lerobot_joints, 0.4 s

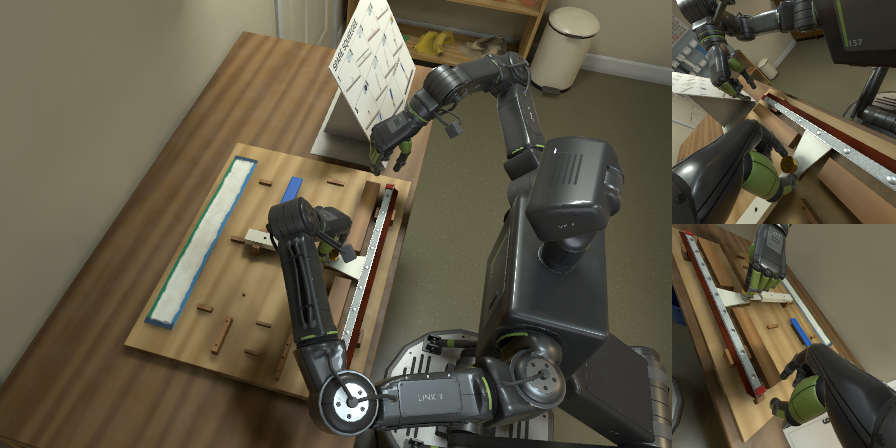R joints 124 69 -87 126 -76 77 -152, 367 -206 84, -1 1 -100, 84 55 0, 18, tips 15 24 124, 16 70 125, 6 43 74, -10 40 66, -21 39 60. L joints 101 28 -75 86 126 -85 -46, 426 32 64, 1 1 -100, 35 94 1, 16, tips 16 -24 124, 15 -67 125, 7 -45 63, -10 -42 56, -22 -42 51. Torso joints 199. Base. Camera 289 621 945, 13 -59 -79, -96 -27 4
{"right_j1.pos": 124.3, "right_j2.pos": 69.5, "right_j3.pos": -87.4, "right_j4.pos": 126.0, "right_j5.pos": -75.7, "right_j6.pos": 77.0, "right_j7.pos": -151.8, "right_grip.pos": 18, "right_thumb_x.pos": 15.1, "right_thumb_y.pos": 24.2, "right_thumb_z.pos": 124.3, "right_index_x.pos": 15.6, "right_index_y.pos": 70.0, "right_index_z.pos": 124.9, "right_middle_x.pos": 6.1, "right_middle_y.pos": 43.5, "right_middle_z.pos": 73.9, "right_ring_x.pos": -9.9, "right_ring_y.pos": 40.0, "right_ring_z.pos": 66.2, "right_little_x.pos": -21.4, "right_little_y.pos": 39.2, "right_little_z.pos": 59.9, "left_j1.pos": 100.9, "left_j2.pos": 28.3, "left_j3.pos": -75.3, "left_j4.pos": 86.2, "left_j5.pos": 125.7, "left_j6.pos": -85.3, "left_j7.pos": -46.2, "left_grip.pos": 17, "left_thumb_x.pos": 15.6, "left_thumb_y.pos": -24.5, "left_thumb_z.pos": 124.2, "left_index_x.pos": 15.0, "left_index_y.pos": -66.9, "left_index_z.pos": 125.5, "left_middle_x.pos": 6.8, "left_middle_y.pos": -45.0, "left_middle_z.pos": 62.7, "left_ring_x.pos": -10.2, "left_ring_y.pos": -41.6, "left_ring_z.pos": 56.0, "left_little_x.pos": -21.9, "left_little_y.pos": -41.6, "left_little_z.pos": 50.9, "t1.pos": 198.5, "forward.pos": 0.0, "left.pos": 0.0, "turn_left.pos": 0.0}

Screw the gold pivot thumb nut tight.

{"right_j1.pos": 124.3, "right_j2.pos": 69.5, "right_j3.pos": -87.4, "right_j4.pos": 126.0, "right_j5.pos": -75.7, "right_j6.pos": 77.0, "right_j7.pos": -151.8, "right_grip.pos": 18, "right_thumb_x.pos": 15.2, "right_thumb_y.pos": 24.0, "right_thumb_z.pos": 124.3, "right_index_x.pos": 15.5, "right_index_y.pos": 69.9, "right_index_z.pos": 124.8, "right_middle_x.pos": 6.5, "right_middle_y.pos": 42.9, "right_middle_z.pos": 74.0, "right_ring_x.pos": -9.9, "right_ring_y.pos": 40.0, "right_ring_z.pos": 65.7, "right_little_x.pos": -21.6, "right_little_y.pos": 39.5, "right_little_z.pos": 59.2, "left_j1.pos": 111.6, "left_j2.pos": 37.6, "left_j3.pos": -85.9, "left_j4.pos": 106.5, "left_j5.pos": 106.4, "left_j6.pos": -64.9, "left_j7.pos": 8.0, "left_grip.pos": 19, "left_thumb_x.pos": 15.8, "left_thumb_y.pos": -24.1, "left_thumb_z.pos": 124.2, "left_index_x.pos": 15.0, "left_index_y.pos": -68.9, "left_index_z.pos": 125.5, "left_middle_x.pos": 6.3, "left_middle_y.pos": -44.0, "left_middle_z.pos": 69.9, "left_ring_x.pos": -10.2, "left_ring_y.pos": -41.0, "left_ring_z.pos": 61.7, "left_little_x.pos": -21.5, "left_little_y.pos": -40.0, "left_little_z.pos": 55.8, "t1.pos": 198.7, "forward.pos": 0.0, "left.pos": 0.0, "turn_left.pos": 0.0}
